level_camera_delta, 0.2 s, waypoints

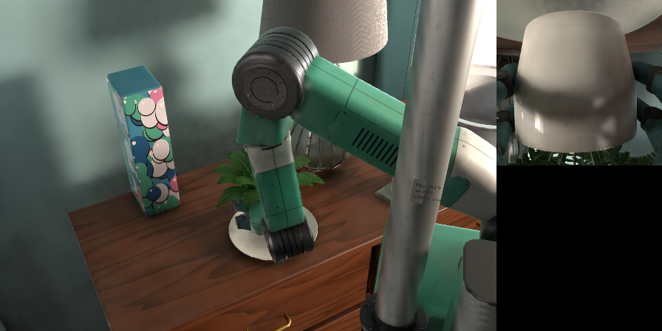R 1 761 870, -15 48 86, -99 0 -17, 88, tips 19 -55 147, 18 49 147, -18 52 147, -18 -59 147. Camera 854, -3 60 80, 100 4 0

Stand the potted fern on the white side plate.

R519500508500507500485t500529498i500458492m500456493r500546496
